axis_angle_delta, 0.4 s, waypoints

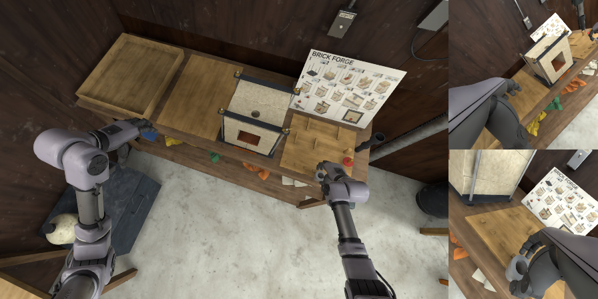R 435 -446 53, 0 0 -100, 100 -9 0, 52, tips 15 13 124, 23 80 125, 5 80 125, -11 40 66, -27 37 60. L 451 270 361, 0 0 -100, -86 50 0, 96, tips 15 25 117, 27 -118 116, 5 -119 117, -17 -119 114, -42 -113 95. Base. Head 0 68. Camera 216 0 934, 37 0 -93, 0 -100 0

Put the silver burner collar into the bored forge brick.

right position: 0.0 0.0 0.0; gripper: 3.9; thumb: 0.0 0.5 0.0; index: 0.0 -0.8 0.0; middle: 0.0 -0.8 0.0; ring: 0.0 0.0 0.0; little: 0.0 0.0 0.0
left position: 0.0 0.0 0.0; thumb: 0.0 0.0 0.0; index: 0.0 -0.1 -0.1; middle: 0.0 -0.1 0.1; ring: 0.0 0.0 0.0; little: 0.0 -0.2 -0.1
base: 0.0 0.0 0.0
